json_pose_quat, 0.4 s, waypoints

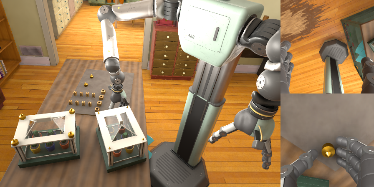R 403 -266 31, -2 0 -100, -100 0 2, 33, tips 0 -26 145, 23 25 147, 0 24 147, -23 25 147. L 449 383 377, -1 0 -100, 40 -92 0, 126, tips 0 76 145, 23 -74 147, 0 -74 147, -23 -74 147. Base. Camera 931 440 847, -56 -56 -61, -74 67 6
{"right": {"position": [0.403, -0.266, 0.031], "rotation": [0.007, 0.708, -0.706, -0.007], "gripper": 0.033, "thumb": [0.000, -0.026, 0.145], "index": [0.023, 0.025, 0.147], "middle": [0.000, 0.024, 0.147], "ring": [-0.023, 0.025, 0.147]}, "left": {"position": [0.449, 0.383, 0.377], "rotation": [0.001, -0.979, -0.206, 0.003], "gripper": 0.126, "thumb": [0.000, 0.076, 0.145], "index": [0.023, -0.074, 0.147], "middle": [0.000, -0.074, 0.147], "ring": [-0.023, -0.074, 0.147]}, "base": [0.000, 0.000, 0.000]}

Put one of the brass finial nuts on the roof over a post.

{"right": {"position": [0.402, -0.267, 0.026], "rotation": [0.006, 0.708, -0.706, -0.006], "gripper": 0.030, "thumb": [0.000, -0.025, 0.145], "index": [0.023, 0.024, 0.147], "middle": [0.000, 0.022, 0.147], "ring": [-0.023, 0.022, 0.147]}, "left": {"position": [0.448, 0.383, 0.377]}}
